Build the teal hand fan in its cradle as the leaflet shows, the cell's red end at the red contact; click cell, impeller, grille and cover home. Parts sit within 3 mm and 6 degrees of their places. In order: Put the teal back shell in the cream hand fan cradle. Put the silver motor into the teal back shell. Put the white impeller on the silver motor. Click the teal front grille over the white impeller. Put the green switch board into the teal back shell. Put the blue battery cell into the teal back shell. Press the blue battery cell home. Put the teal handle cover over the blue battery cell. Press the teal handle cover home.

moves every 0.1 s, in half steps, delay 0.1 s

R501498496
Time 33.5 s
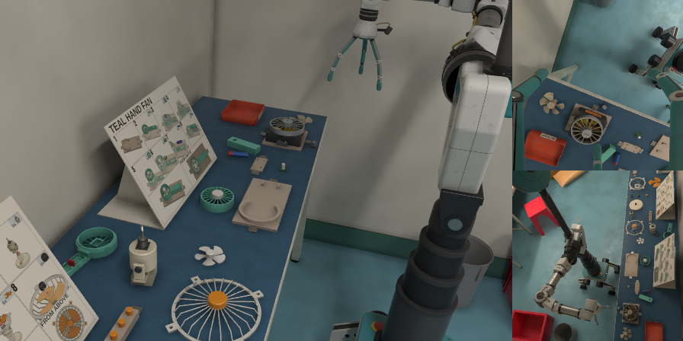C530 R598629647500600500466500406175t500404700i583548700m417548700e684554623

B501503503
B503511511
R499496496 B505523523
B508535534
B510546544
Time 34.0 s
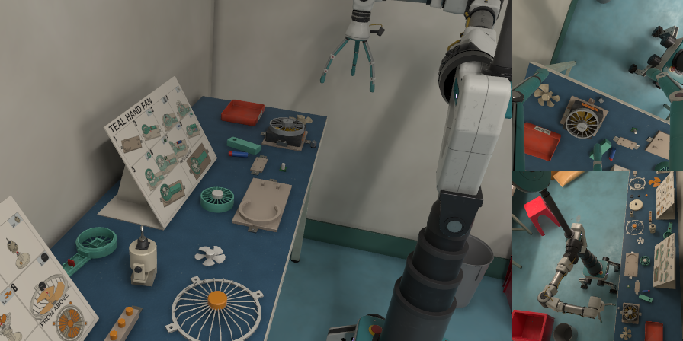C530 R588630641500600499470499405175t500404700i583548700m417548700e677554621

B512554552
B512560558
B513563563
B513565565
B513565565
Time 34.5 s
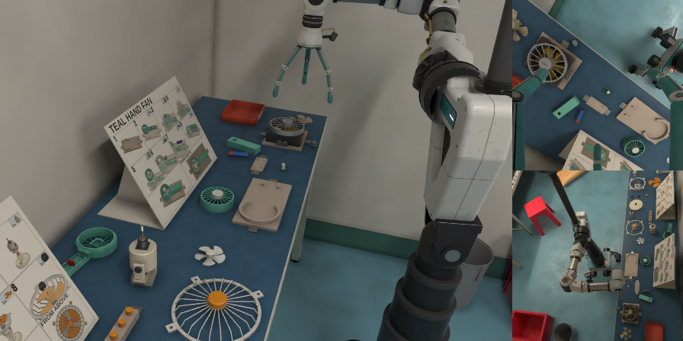C530 R543629599501600500490500400175t500404700i583548700m417548700e637554601

B513562563
B512558558
B511552552
B509543543
B507533533
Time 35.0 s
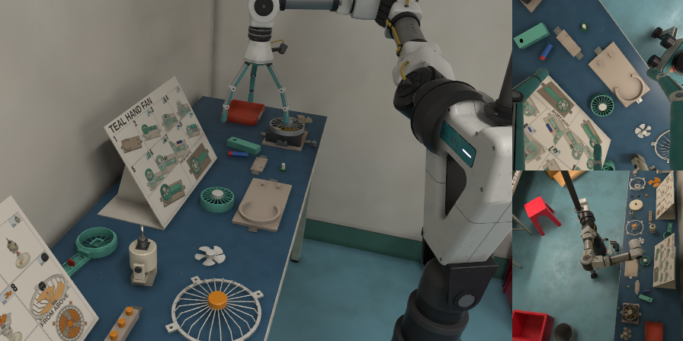C530 R507629549501600500512500401175t500404700i583548700m417548700e597554570

B505522522
B503510511
hold
hold
hold
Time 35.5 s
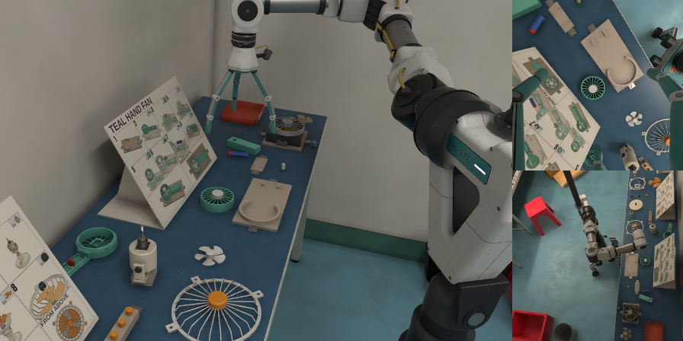C530 R499629536501600500517500401175t500404700i583548700m417548700e586554558

hold
hold
hold
hold
hold
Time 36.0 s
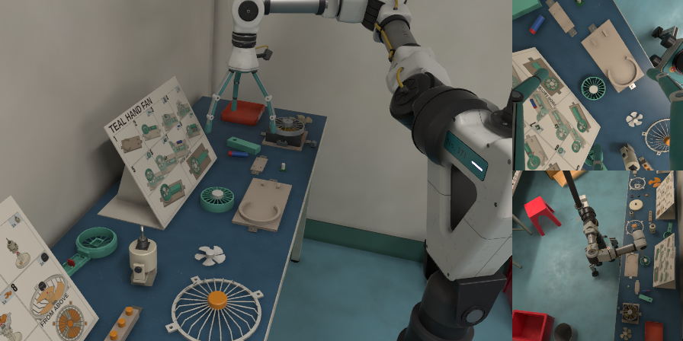C530 R499629536500600500517500401175t500404700i583548700m417548700e586554558

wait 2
R502496499
Re500506500
Re501510498
Re501514496
R503494497e502518494
Re502522494
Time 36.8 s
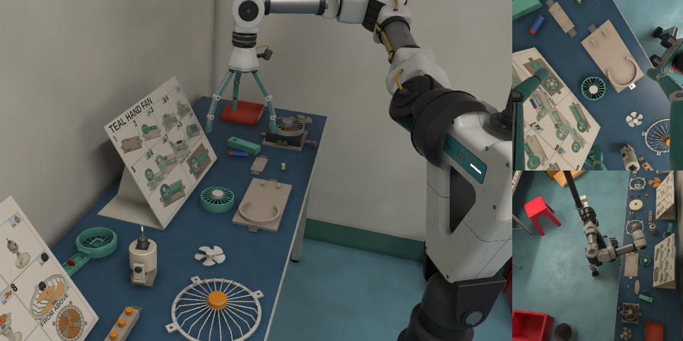C530 R499629537500600500517500401175t500404700i583548700m417548700e586555558

Re502526492
Re502528492
Re501530490
R502496499e501532488
Re501536488
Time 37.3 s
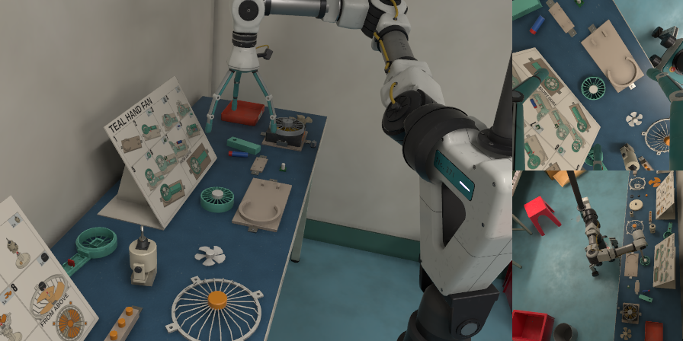C530 R500629536500600500517500401175t500404700i583548700m417548700e587559556

Re500536485
Re500536485
Re498536485
Re498536485
Re498536485
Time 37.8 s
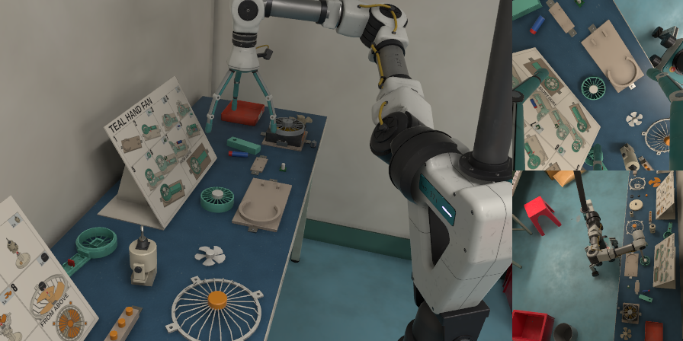C530 R499629536500600500517500401175t500404700i583548700m417548700e587565553

Re496536484
R503498497e496534486
Re495530488
R502498499e494526490
R502500499e494522492
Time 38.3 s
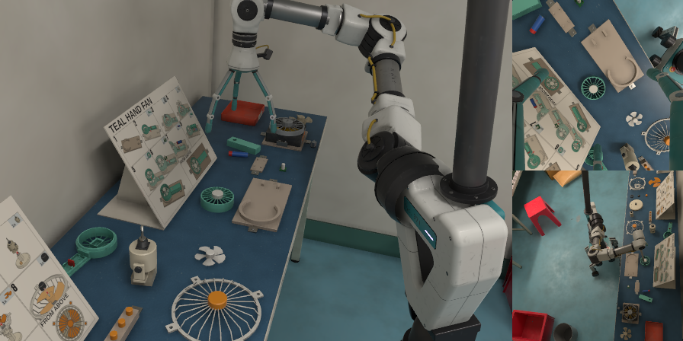C530 R499629536500600500517500401175t500404700i583548700m417548700e587571550

Re493518494
hold
hold
hold
hold
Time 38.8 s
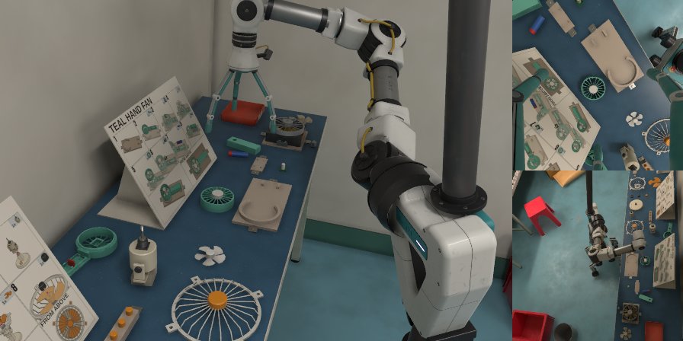C530 R499629536500600500517500401175t500404700i583548700m417548700e587573548

hold
R501472498t500505500i496498500m504498500
R501444496t500510500i491495500m509495500e495468480
R500422485t500512500i490494500m510494500e498444464
R499418466502502501500t500511500i491495500m509494500e492438460
R492424433502504501500t500511500i491495500m509495500e482440460
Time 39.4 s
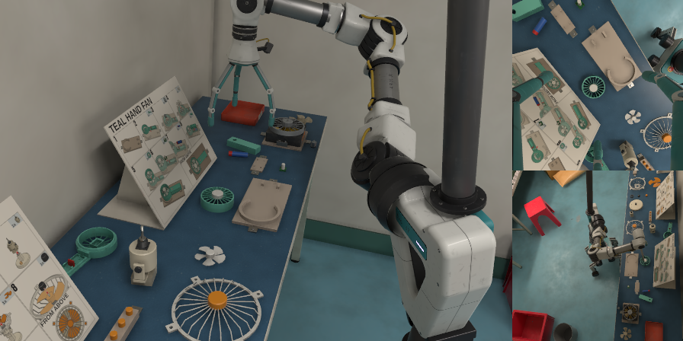C530 R499623536500600500517500401159t500414700i574543700m426543700e587569546

R481434403502506501500t500511500i491495500m510495500e470442460
R467450379500508500500t500511500i491495500m510495500e451450466
R457462365499510502500t500511500i491494500m509494500e437452464
R445476364498510501500t500511500i490494500m509494500
R436486366498510501500t500499500i499499500m500500499
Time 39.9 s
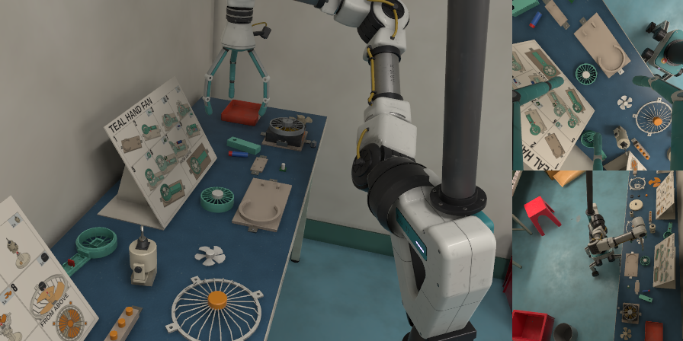C530 R494611517500600501512501401121t500434700i559534700m442533700e578555536

R424496371498510501500t500513500i484491500m517491500e403460452
R414506378498512501500t500502500i498499500m502499500e387478460
R403516388498512501500t500504500i497499500m503498500e374498469
R393526400498512501500e367508469
R386534410498512501500e363520470
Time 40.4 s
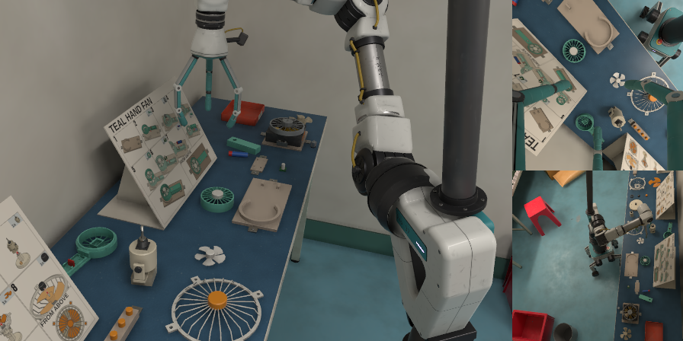C530 R480611495501600501506501400105t500441700i551529700m449529700e562549528

R383542422499512502500e362530468
R379552435499512502500e366540467
R376560447499512502500e368552467
R376570459498510501500e377554464
R380578469499510502500e382564467
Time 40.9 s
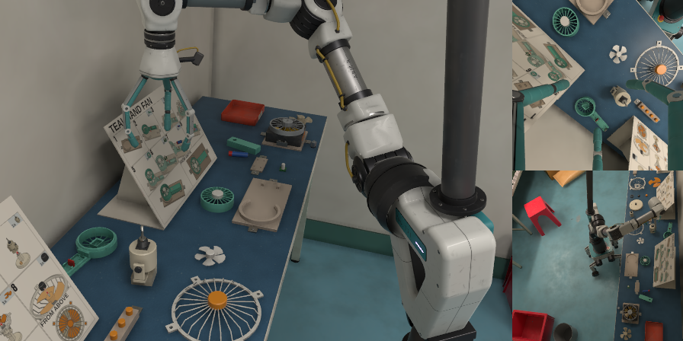C530 R454621480501600501497501400106t500441700i551530700m449529700e532555519

R386588478499508502500e391566465
R390596486499508504500e401566466
R398606494499506504500e411576475
R409614499499506502500e418578475
R424622504499506502500e429576480
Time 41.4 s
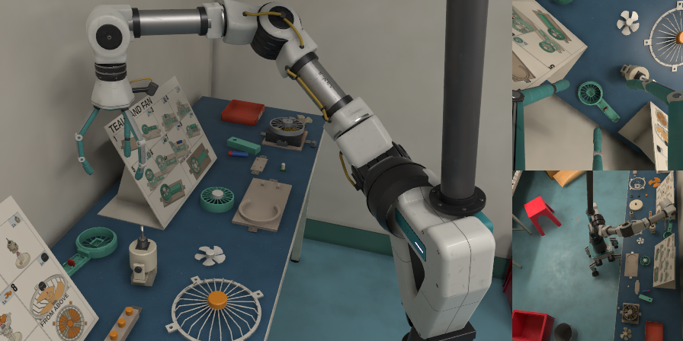C530 R432639477501600500491500400106t500441700i551530700m449529700e513567512

R436630505e438576485
R457636507
R472638505
R487626503
R496606499
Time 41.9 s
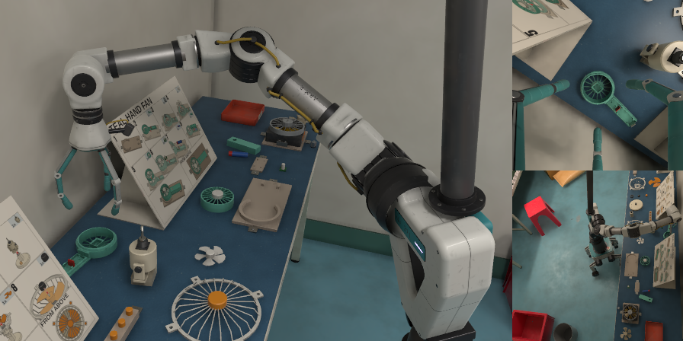C530 R421665478501600500489500401106t500441700i551530700m449529700e503579510

R501568498
R502536499
hold
hold
hold
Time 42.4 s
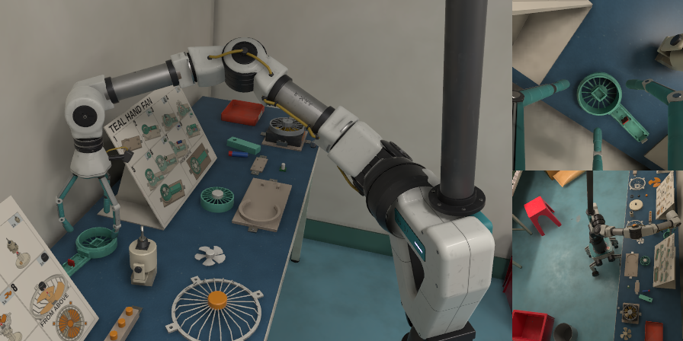C530 R420676478500600500489500401106t500441700i551530700m449529700e502583511

hold
hold
hold
R505496497
R505494495
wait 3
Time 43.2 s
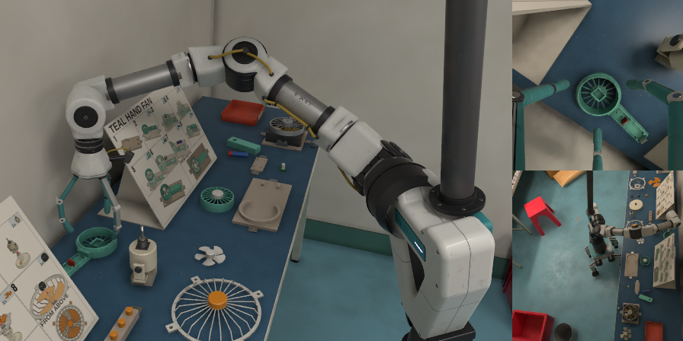C530 R421676477500600500489500401106t500441700i551530700m449529700e502582511

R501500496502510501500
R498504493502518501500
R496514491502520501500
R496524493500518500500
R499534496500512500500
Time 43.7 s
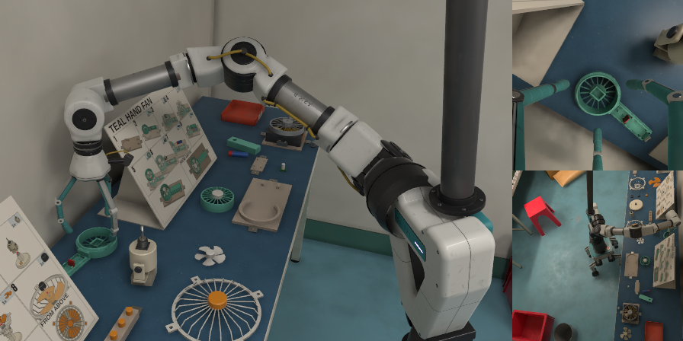C530 R420677477500600501481501402106t500441700i551530700m449529700e502582510

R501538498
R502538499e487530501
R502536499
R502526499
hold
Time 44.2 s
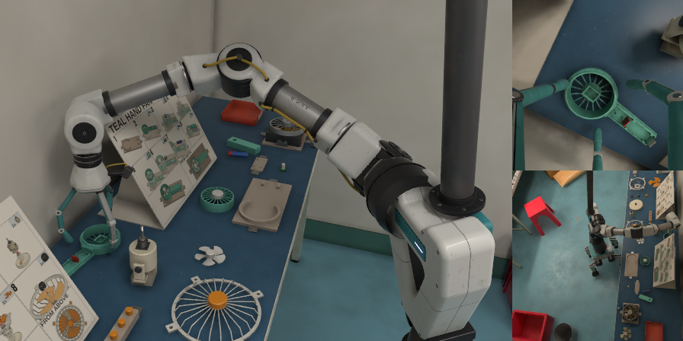C530 R420685477500600501477501403107t500439700i551530700m449529700e500585509

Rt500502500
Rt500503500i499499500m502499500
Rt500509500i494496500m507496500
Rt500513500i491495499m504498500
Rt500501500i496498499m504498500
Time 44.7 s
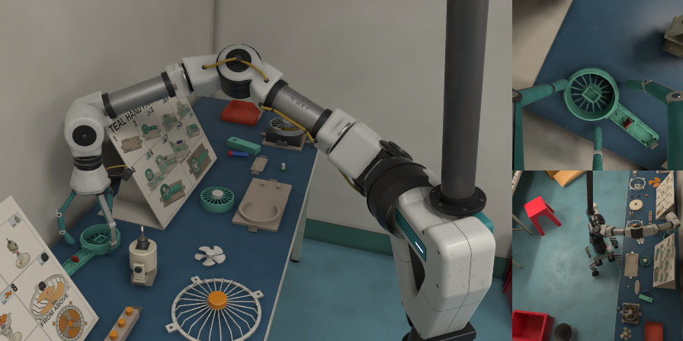C530 R420685477500600502477502403100t500440699i548528700m453527700e499586509

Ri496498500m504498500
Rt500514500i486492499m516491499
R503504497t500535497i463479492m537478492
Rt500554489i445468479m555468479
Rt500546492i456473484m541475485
